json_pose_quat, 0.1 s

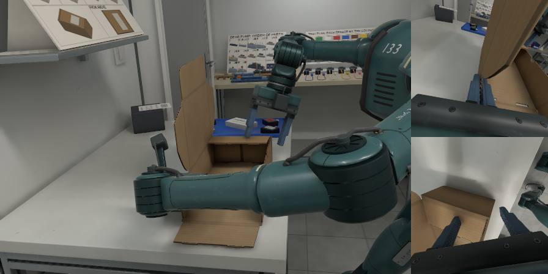R 384 -29 75, 29 23 -93, -87 -35 -35, 81. L 522 193 50, 1 -94 -34, -100 -1 2, 3. Base. Camera 298 901 387, 24 -92 -31, -97 -23 -8
{"right": {"position": [0.384, -0.029, 0.075], "rotation": [0.177, -0.819, 0.543, -0.059], "gripper": 0.081}, "left": {"position": [0.522, 0.193, 0.050], "rotation": [0.409, 0.586, -0.570, 0.404], "gripper": 0.003}, "base": [0.000, 0.000, 0.000]}

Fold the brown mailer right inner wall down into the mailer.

{"right": {"position": [0.392, -0.037, 0.070], "rotation": [0.147, -0.902, 0.403, -0.042], "gripper": 0.069}, "left": {"position": [0.521, 0.189, 0.048], "rotation": [0.412, 0.587, -0.571, 0.400], "gripper": 0.000}}
